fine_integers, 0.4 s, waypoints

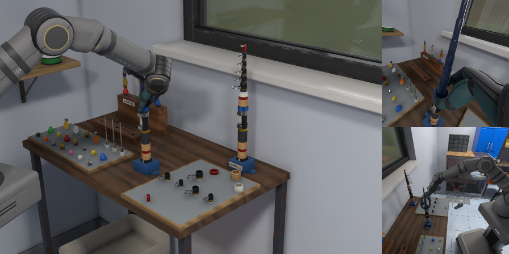R 592 -138 206, 1 54 -84, 100 -1 0, 17, tips 13 18 105, 13 59 106, 5 37 55. Base. Camera -677 -905 748, 83 41 -38, 43 -90 -2
59222,-13776,20618,-19088,-18844,-5654,1715,1304,1834,10457,1304,5873,10581,496,3744,5550,0,0,0

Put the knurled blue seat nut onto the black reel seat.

59316,-13749,20630,-16123,-21609,-4307,2450,1307,1252,10454,1302,6480,10576,495,3748,5656,-9,13,0
